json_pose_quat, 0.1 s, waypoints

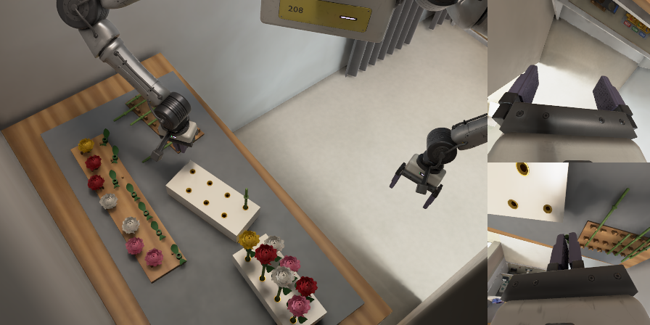R 265 -325 979, -7 3 -100, -10 -99 -2, 6. L 253 338 956, 31 -14 -94, -42 -91 0, 94. Base. Camera 1001 1 2131, -53 -10 -84, -22 98 2
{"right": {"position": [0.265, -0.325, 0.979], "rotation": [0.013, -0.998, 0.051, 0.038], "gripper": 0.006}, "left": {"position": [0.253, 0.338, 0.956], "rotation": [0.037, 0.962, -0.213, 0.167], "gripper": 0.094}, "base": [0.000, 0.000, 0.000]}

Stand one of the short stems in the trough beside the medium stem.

{"right": {"position": [0.276, -0.312, 0.989], "rotation": [0.014, -1.000, 0.019, -0.003], "gripper": 0.005}, "left": {"rotation": [0.037, 0.962, -0.212, 0.167]}, "base": [0.000, 0.000, 0.001]}
